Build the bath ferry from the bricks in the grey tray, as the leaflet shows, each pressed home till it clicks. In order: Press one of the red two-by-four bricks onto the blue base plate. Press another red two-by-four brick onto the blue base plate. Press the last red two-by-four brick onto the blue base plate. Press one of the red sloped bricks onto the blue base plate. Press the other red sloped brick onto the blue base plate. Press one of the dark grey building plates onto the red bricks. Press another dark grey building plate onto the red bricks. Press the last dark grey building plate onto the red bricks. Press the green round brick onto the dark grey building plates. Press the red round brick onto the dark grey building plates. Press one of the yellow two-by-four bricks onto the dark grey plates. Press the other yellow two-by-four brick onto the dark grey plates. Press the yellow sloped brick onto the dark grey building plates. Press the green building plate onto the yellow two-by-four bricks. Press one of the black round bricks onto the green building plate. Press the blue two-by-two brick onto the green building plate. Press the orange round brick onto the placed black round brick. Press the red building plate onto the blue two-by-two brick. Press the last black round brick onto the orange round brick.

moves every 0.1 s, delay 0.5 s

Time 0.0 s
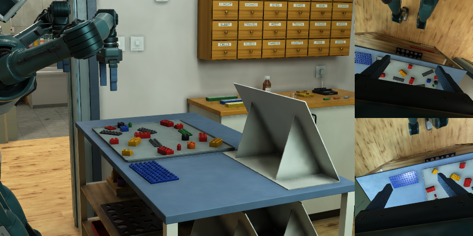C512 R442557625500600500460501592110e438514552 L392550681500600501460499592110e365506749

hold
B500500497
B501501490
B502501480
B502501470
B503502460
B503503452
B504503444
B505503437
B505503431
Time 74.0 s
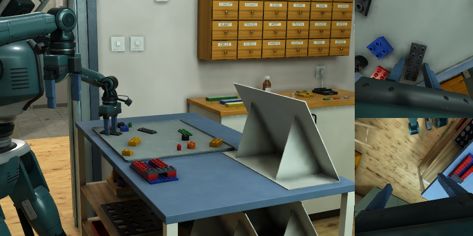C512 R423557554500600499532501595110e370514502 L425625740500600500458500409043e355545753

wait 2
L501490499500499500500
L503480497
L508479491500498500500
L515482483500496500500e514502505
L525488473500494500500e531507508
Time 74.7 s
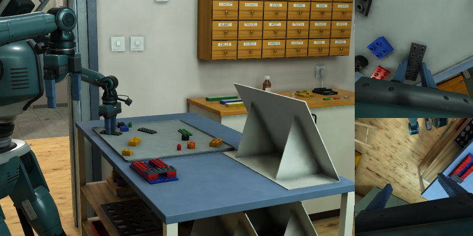C512 R423557554500600499532501595110e370514502 L425624740500600500458500409031e355545753

L532493465500493500500
L534497460500492500500
L533500456499491500500
L532500452499490499500e559497501
L530500448500489499500e564495495
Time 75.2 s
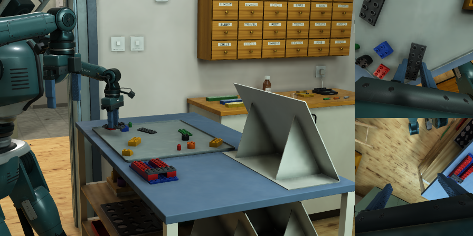C512 R423557554500600499532501595110e370514502 L431615733500600500464500407031e362546755

L528500444500489500500
L526500442499488500500
L523500441499488499500
L521500440499488500500
L520499439499487500500e560486459
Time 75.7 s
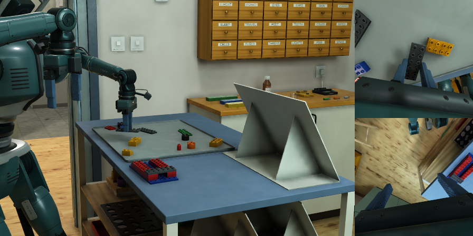C512 R423557554500600499532501595110e370515502 L449614709500600501480500402031e394544757

L519499438499487500500e556487452
L517499438500488499500
L515500438499488499500
L515500438499488500500
L515500439499489500500
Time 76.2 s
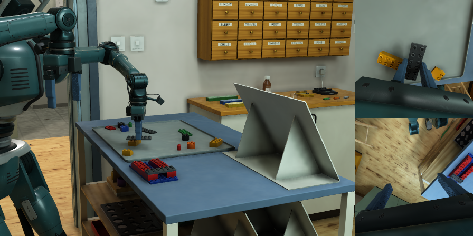C512 R423557554500600499532501595110e370514502 L463615674499600500506500400031e431536740

L515499439499489500500e524501442
L515499439499490500500e519501441
L515499442499491500500e513504444
L513501446499492500500e508507448
L510504460500495499500e504508459
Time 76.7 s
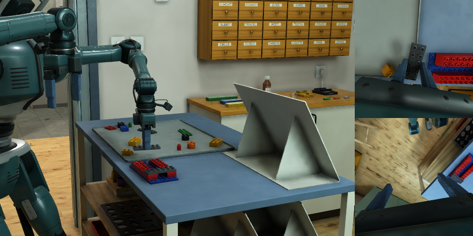C512 R423557554500600499532501595110e370514502 L471615644499600500526501403031e453535711

L507506476500497499500e501505474
L504505490
L501502497
hold
hold
